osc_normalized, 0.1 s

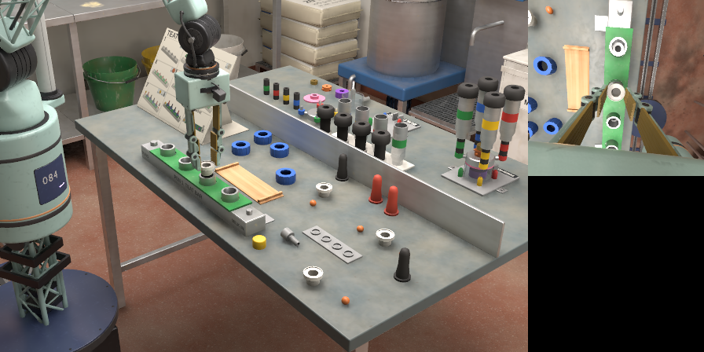R 629 60 123, 0 0 -100, -56 -83 0, 43. Base. Camera 1433 -1360 939, -36 80 -47, 91 41 0

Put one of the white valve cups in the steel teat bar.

[0.000, 0.000, -0.013, 0.000, 0.000, 0.000, 0.54, 0.000, 0.000, 0.000]
